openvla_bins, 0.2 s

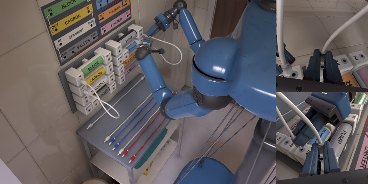R 61 -321 1341, -75 64 14, -38 -25 -89, 13. L 59 -267 1383, 16 -36 92, -20 90 39, 13. Base. Camera 1831, -5 -72 -70

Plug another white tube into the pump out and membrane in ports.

128 128 129 128 128 128 0 127 129 128 128 128 128 0 128 128 128
